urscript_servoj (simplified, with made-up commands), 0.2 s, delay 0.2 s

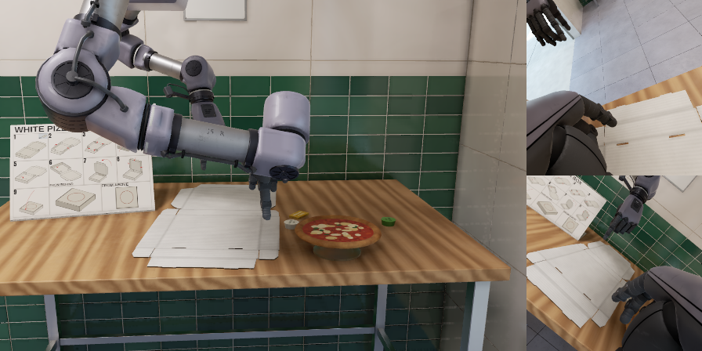R joints -23 29 102 -103 81 81, 222 -191 226, -2 21 -98, -8 97 21, 91, tips 15 -12 123, 26 105 124, 5 82 122, -15 89 122, -38 95 107. L joints -54 33 130 -138 58 122, 88 195 227, -7 19 -98, -33 92 21, 71, tips 15 12 123, 26 -104 124, 5 -44 75, -11 -40 66, -27 -38 60. Torso joints 708. Base. Camera 158 -1130 506, 7 97 -24, 100 -7 0
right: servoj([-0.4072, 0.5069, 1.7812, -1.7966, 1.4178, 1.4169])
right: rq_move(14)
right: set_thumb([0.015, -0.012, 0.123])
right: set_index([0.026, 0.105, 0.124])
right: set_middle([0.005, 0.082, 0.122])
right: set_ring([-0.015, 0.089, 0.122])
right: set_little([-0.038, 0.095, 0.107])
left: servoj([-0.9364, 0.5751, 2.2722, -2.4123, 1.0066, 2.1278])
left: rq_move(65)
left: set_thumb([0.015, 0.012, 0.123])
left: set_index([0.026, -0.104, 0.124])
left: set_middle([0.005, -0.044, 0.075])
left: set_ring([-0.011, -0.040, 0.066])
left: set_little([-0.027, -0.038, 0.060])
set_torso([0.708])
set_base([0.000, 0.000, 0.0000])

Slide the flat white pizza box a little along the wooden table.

right: rq_move(66)
right: set_index([0.026, 0.104, 0.124])
right: set_middle([0.005, 0.043, 0.076])
right: set_ring([-0.011, 0.040, 0.066])
right: set_little([-0.027, 0.037, 0.061])
left: rq_move(67)
left: set_middle([0.005, -0.043, 0.075])
left: set_little([-0.027, -0.037, 0.060])
set_base([0.000, 0.000, 0.0001])
